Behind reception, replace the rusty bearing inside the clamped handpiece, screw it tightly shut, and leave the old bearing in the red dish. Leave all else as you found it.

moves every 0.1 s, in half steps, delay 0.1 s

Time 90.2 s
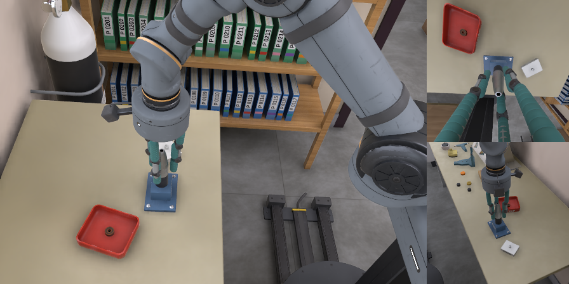C549 R487670377499600500428499570036e523551362

R500500500500392500500
R500500500499392501500
R500498500499390501500
R500500500500390500500
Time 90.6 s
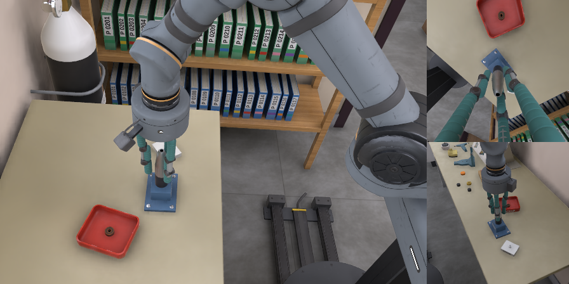C549 R487670377499600500402499482036e522551364

R500500500500392500500
R500500500499390499500
R500500500499390499500
R499500501500390500500
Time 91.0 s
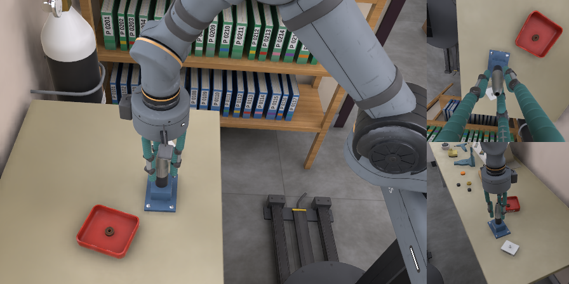C549 R487670377500600500438500421036e522550366

R500500500500390500500
R500500500499390499500
R500500500499390499500
R500500500499390501500
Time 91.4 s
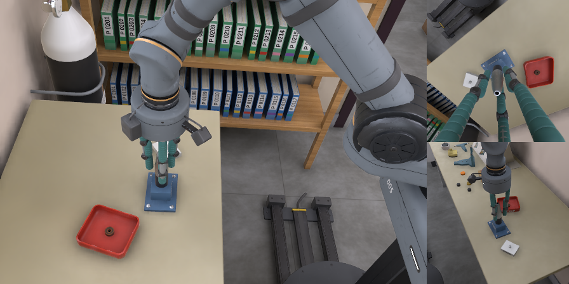C549 R487670377500600500528500404036e522550368

R500500500499390501500
R500498500500392500500
R499500501500392500500
R500500500500390500500
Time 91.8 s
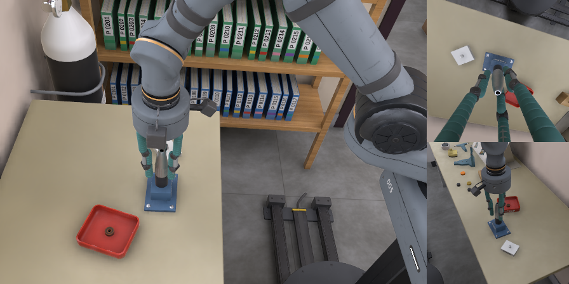C549 R487670377499600500590501457036e523549370

R500500500500392500500
R500500500500390500500
R500500500500390500500
R500500500500392500500
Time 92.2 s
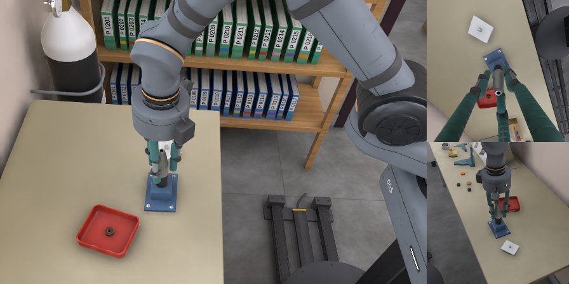C549 R487670377499600500593501538036e524550371

R500500500500390500500
R499500501500416500500
R499498501500460500500
hold
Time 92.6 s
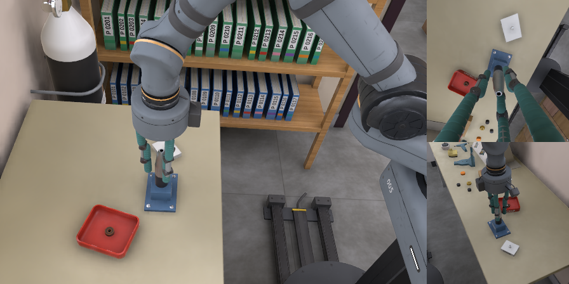C549 R487670378499600500548500588036e525550372

R501500499
hold
hold
R500500500500500500464
hold
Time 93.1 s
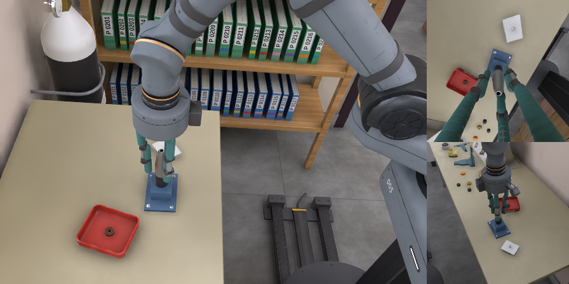C549 R487670377499600500547500588036e525550372

hold
hold
hold
hold
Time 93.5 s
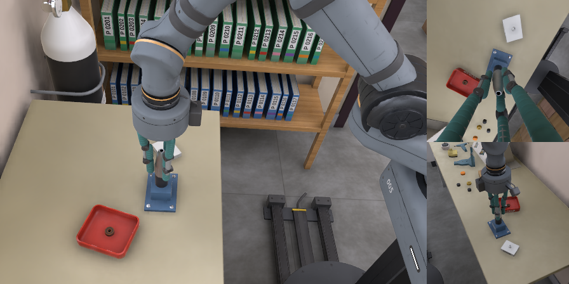C549 R488670377499600500547500589027e525550372

hold
hold
R499500501500516500500
R499500501500544500500
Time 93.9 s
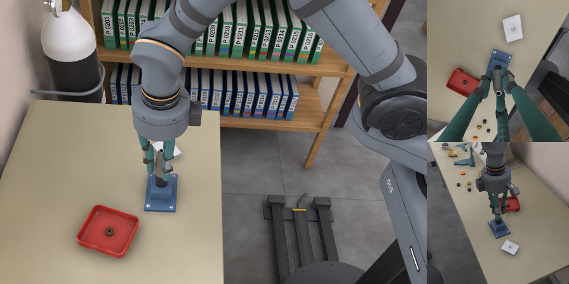C549 R488670377499600500547500588026e525550372

R500500500500562500500
R500500500500568500500
R499500499500568500500
R499500499500566500500
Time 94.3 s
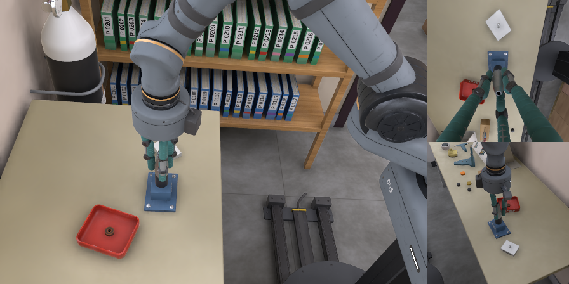C549 R488670377500600500578500562026e524550372

R499500499500566500500
R499500499500568500500
R499500499500570500500
R499500499500568500500
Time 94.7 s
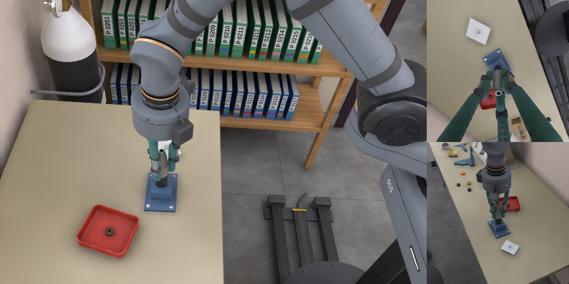C549 R488670378500600500598500522026e524550371

R499500499500568500500
R499500499500568500500
R499500499500568500500
R497500497500566500500
